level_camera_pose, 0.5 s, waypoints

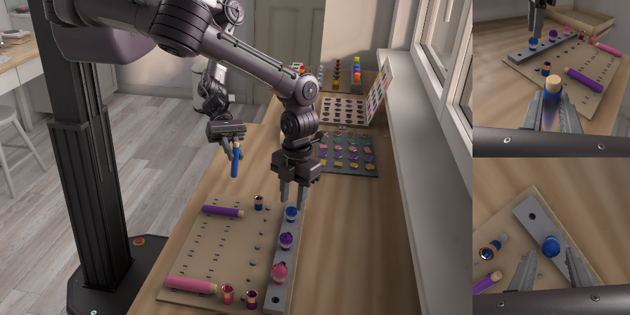R 135 611 855, -1 100 0, 72 1 -69, 38. L -4 602 1065, 30 37 -88, -93 -11 -36, 19. Base. Camera 692, 0 50 87, 100 0 0
R534653464499600500572501431038 L499651516530537412407489464019 B500500500

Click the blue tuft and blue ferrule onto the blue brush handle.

R534653464499600500572500431038 L498655516533542416407500463000
